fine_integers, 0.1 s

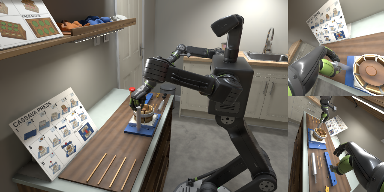R 392 -333 242, 17 22 -96, 56 78 27, 40, tips 15 19 124, 23 75 125, 7 75 125, -10 40 66, -21 40 59. L 467 102 175, -1 0 -100, -83 -56 0, 16, tips 17 -28 124, 24 -58 125, 6 -61 124, -10 -43 56, -22 -42 51. Base. Camera 161 1078 699, 25 -88 -40, -96 -27 0
39165,-33301,24236,9266,28754,3986,4033,1527,1935,12424,2311,7474,12534,657,7462,12539,-976,4014,6593,-2145,3951,5929,46704,10197,17489,27722,-14748,-88,1594,1679,-2848,12426,2386,-5757,12515,598,-6128,12396,-1022,-4310,5616,-2181,-4200,5115,0,0,0

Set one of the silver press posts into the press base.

39186,-33241,24245,9266,28756,3972,4026,1536,1942,12426,2310,7524,12503,658,7466,12543,-980,4008,6556,-2119,3948,5869,46644,10386,17132,23160,-21231,-108,94,1555,-4272,12016,2303,-5433,12413,578,-5417,12076,-1060,-4266,5564,-2111,-4119,5199,2,-5,2
